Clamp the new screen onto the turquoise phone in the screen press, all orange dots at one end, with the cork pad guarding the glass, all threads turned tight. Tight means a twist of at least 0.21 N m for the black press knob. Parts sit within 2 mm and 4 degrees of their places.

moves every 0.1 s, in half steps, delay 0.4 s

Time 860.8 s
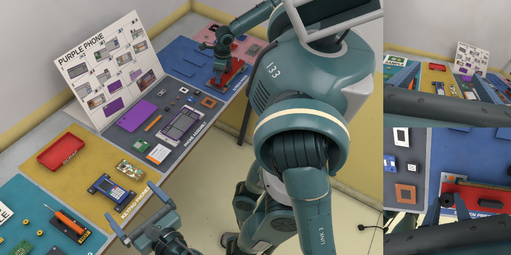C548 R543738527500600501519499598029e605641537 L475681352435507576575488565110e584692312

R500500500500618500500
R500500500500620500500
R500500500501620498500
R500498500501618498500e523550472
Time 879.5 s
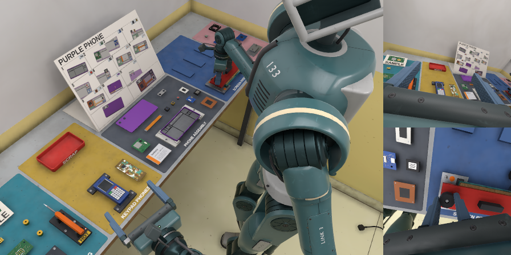C548 R544739527500600500515500599029e586706469 L475681352435507576575488565110e584691312

hold
R500498500500502500500
R500498500500506500500
R500498500500508500500
R500498500500508500500
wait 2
R500498500500504500514
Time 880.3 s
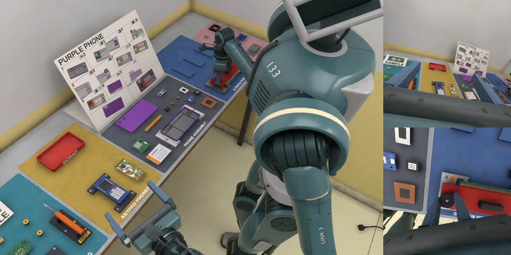C548 R544739527500600500516500599029e586706468 L475681352435507576575488565110e584691312

hold
hold
hold
hold
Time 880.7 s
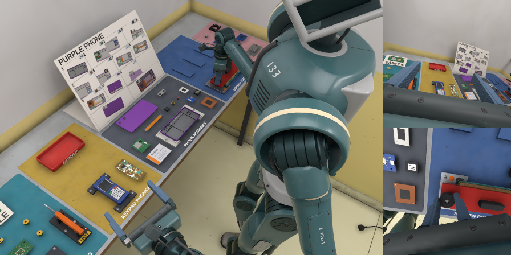C548 R544739527500600500518500598033e586706468 L475681352435507576575488565110e584691312

hold
R500486500500494500500
R501462504500482500500e517496531
R502452520500458500500e544490568
R506462542500426500500e551480590
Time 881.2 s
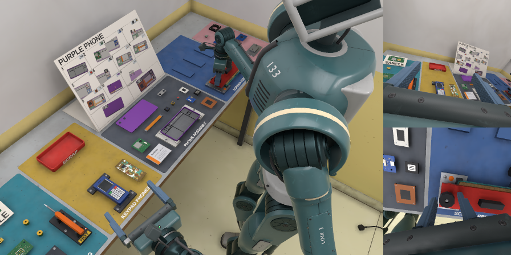C548 R544739527500600500519500598043e585706468 L475681352435507576575488565110e584691312

R507478558500406500500e548472593
R504494563500402500500e542468585
R505502563500400500500e542462580
R505504563499400502500
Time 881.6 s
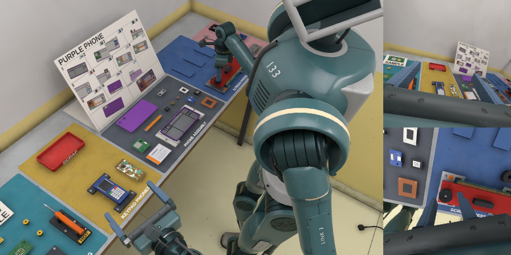C548 R544731530500600501495499600043e593703481 L475681352435507576575488565110e584691312

R505504565499400502500
R505504563501400503500
R505506563501398503500
R506508561499400502500
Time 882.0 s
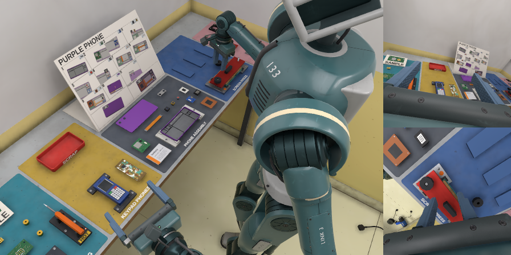C548 R545730544500600500429500570043e601695499 L475681352435507576575488565110e584691312

R505516559500406500500
R504530548500414500500
R503536533499434502500
R500536517501460503500
